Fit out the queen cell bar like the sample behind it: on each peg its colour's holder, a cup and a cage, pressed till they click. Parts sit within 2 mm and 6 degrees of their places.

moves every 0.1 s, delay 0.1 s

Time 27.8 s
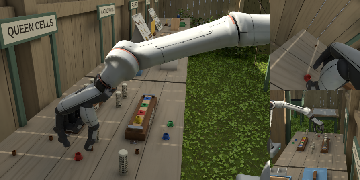C521 R456611409497600501402497519026t521533677i522600679m509561605r486557594l470555584e593528405

R501505500t500506500i499493500
R501512501
R501515501t500506500i500493500
R501513500t500505500i501492500
R501510500t500505500i501492500
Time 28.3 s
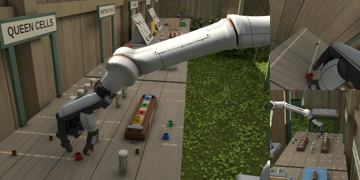C521 R456616409497600501402497519016t521540677i521593679m509561605r486557594l470555584e592529405

R501506500t500505500i501492500
R501502501t500505500i501493500
Rt500505500i501493500
Rt500502500
Rt500506498i500493497m500500499r500501499
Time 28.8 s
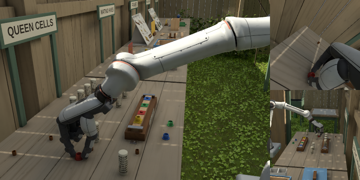C521 R456619409497600501402497519005t521546677i523582680m509562606r486557594l470555584e591529405

Rt501512496i502488495m500500496r500501496l501501497
Rt501517495i502485494m500499495r500500496l501501496
R501499500m500500495r500500496
Rm500500495r500500496l501501497
R501498500t502515495m500500496r500501496l501501497
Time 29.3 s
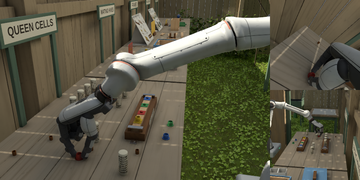C521 R456619409497600501402497519003t521547677i523581678m509562600r486557589l470556580e591529405

R501495500m500500496r500501496l500501497
R501490501m500500496r500501496l500501497
R504481504
R508472509t502515496m500500496r500501496l500501497
R517465518
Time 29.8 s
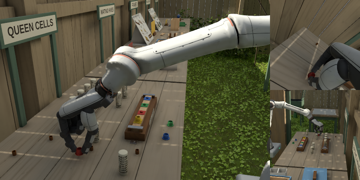C521 R456613410497600501402496519003t521547676i523581678m509562594r486558583l470558575e593528405

R525463527m500501496r499501497l500501497
R532468536
R537476542m500502498r499502499
R539484544
R541488546
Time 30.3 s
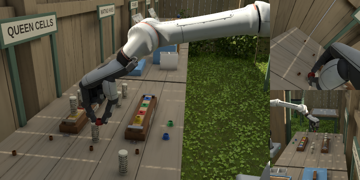C521 R474597430496600501402496519004t521547676i523581678m509564589r485560580l469560572e611526405

R541493546500500499500
R541496547
R541498547
R541499547
R534501538
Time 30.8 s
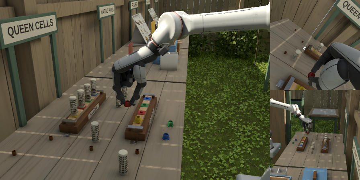C521 R493594453495600500402495519005t521547676i523581678m509564589r485560580l469559572e619526401

R528501531
R519502521
R512502513
R506501506
hold
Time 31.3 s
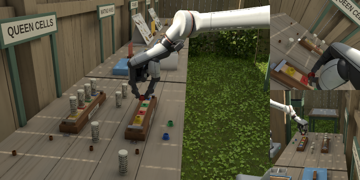C521 R504595465496600500402496519005t521547676i523581678m509564589r485560580l469559572e621526399

hold
hold
hold
hold
R499500500
hold
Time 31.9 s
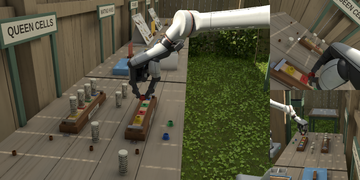C521 R504595466496600500402496519005t521547676i523581678m509564589r485560580l469559572e620526399

R500500500
hold
hold
R500508500501500501500
R499516500502500501500
R499520500
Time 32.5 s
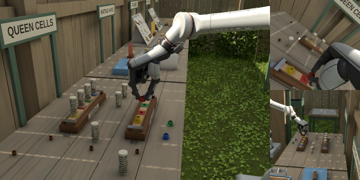C521 R504597466496600501402496519005t521547676i523581678m509564589r485560580l469559572e620526399

R500520500
R500516500
R500512500
R500508500
R501506499
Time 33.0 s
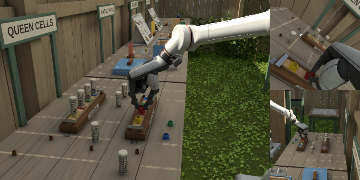C521 R503606466496600502402495519005t521547676i523581678m509564589r485560580l469559572e620526400

R501509500
R500514500
R501517500
R501520500
R501522500
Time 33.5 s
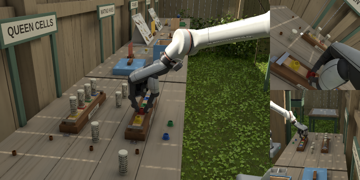C521 R503609466495600503402494519004t521547676i523580678m509565589r485560580l469559572e619526400

R501524500t501511497i502489496m500499500r500501500
R500524500t501506499i501493498m500499502r500500501l501499502
R500522500m500498504r500499504l501498504
R500511500m500499505r500498504l501498504
R500500499i501493498m500499505r500499504l501499503
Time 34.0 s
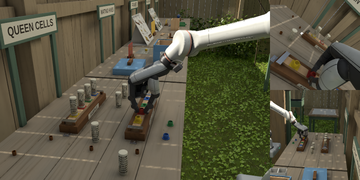C521 R504610466495600503402494519004t521547676i523582678m509563592r486559583l469558575e619526400

R500497499
R500497500
Ri501492498r500500501l501500501
Rt501508498i502491498
Rt501509497i502490497m500500499r500500499l501500500
Rt501511497i502489496m500501498r500500498l500501499
Rt501509498i501491497
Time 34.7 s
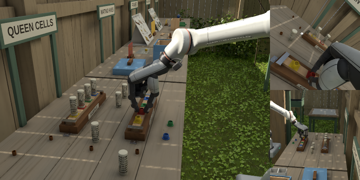C521 R503609466496600502402495519004t521546676i523581678m509562595r486559585l470557577e619526400

R501499500t500503499i500497499m500500501r500500501l501500500
R501500500t500499500i500501500l500499501
Rt500499500i500502500
R501499500t500498500i500502500
R501495500t500497500i500502500l501500500
R501489500t500494500i499507500m500499501r500500501l501500501
R503481499500499500500t500490500i498513500m500500503r500500503l501500502
